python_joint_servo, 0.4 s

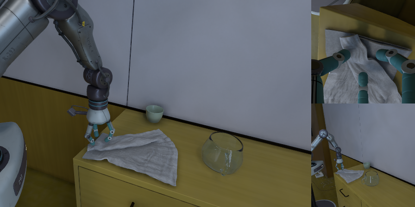R joints -26 35 120 24 -7, 350 142 784, 0 0 -100, 84 54 0, 41, tips 0 -27 123, 24 14 123, -23 13 123. Torso joints 531. Camera 229 -391 1180, 49 77 -41, 87 -48 13
arm.servo_j([-0.451, 0.619, 2.094, 0.426, -0.124])
arm.gripper.move(0.041)
arm.move_thumb(0.000, -0.027, 0.123)
arm.move_index(0.024, 0.014, 0.123)
arm.move_middle(-0.023, 0.013, 0.123)
torso.move(0.531)

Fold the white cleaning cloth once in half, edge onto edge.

arm.servo_j([-0.436, 0.554, 2.051, 0.527, -0.161])
arm.gripper.move(0.022)
arm.move_thumb(0.000, -0.021, 0.121)
arm.move_index(0.017, 0.010, 0.120)
arm.move_middle(-0.016, 0.009, 0.121)
